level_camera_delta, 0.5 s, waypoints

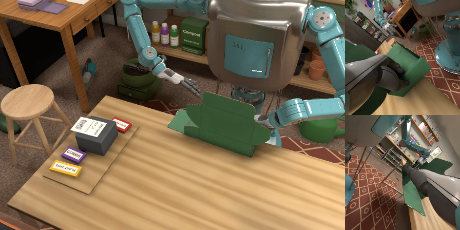R 17 979 1166, 28 94 -20, 75 -34 -56, 30, tips 55 104 74, 26 144 97, 4 153 102. L 290 955 890, 0 100 0, 83 0 -55, 4, tips 16 -37 124, 22 -56 125, 5 -55 125. Base. Camera 1728, -2 68 73, 100 2 0

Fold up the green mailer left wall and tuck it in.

R500500500500500500501t501500500i500500500m500499500 L500500500500500500506t500503501i500497500m500497501 B500500500
